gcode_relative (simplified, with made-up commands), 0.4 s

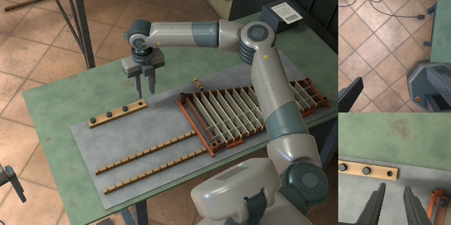R 698 -224 97, -1 0 -100, -21 -98 1, 36. L 505 365 238, 0 0 -100, 0 -100 0, 128. Base. Camera -140 324 1257, 49 -38 -79, -61 -79 0

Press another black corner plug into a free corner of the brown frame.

T1 G91 G1 X20.3 Y43.5 Z-34.5
T2 G91 G1 X0.0 Y0.7 Z-0.2
